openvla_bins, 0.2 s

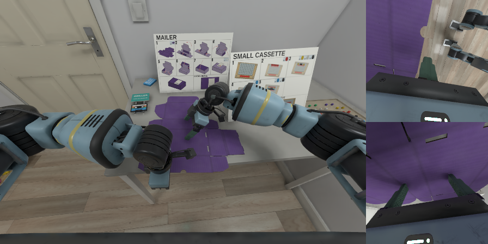R 20 24 558, -47 59 66, 1 75 -66, 103. L -60 189 421, 1 66 75, 1 75 -66, 0. Base. Camera 449, 0 -67 -74

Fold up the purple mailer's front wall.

128 128 128 128 128 128 241 128 125 132 128 128 128 0 128 128 128
